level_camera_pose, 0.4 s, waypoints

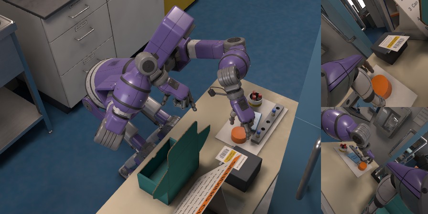R 8 1065 992, 0 100 0, 96 0 -29, 72, tips 15 -12 123, 16 106 124, 6 44 74, -10 40 66. L 241 1214 995, 0 100 0, -55 0 84, 52, tips 15 -1 125, 15 -92 126, 6 -43 74, -10 -41 66. Base. Camera 1275, -4 73 68, 100 6 0
R502766498500600500596500471072t500500500i500500500m500500500r500500500 L560804499500600500445500584052t500500500i500500500m500500500r500500500 B500500500

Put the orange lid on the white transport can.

L560809499500600500445500583046t500493500i500507500m500500499
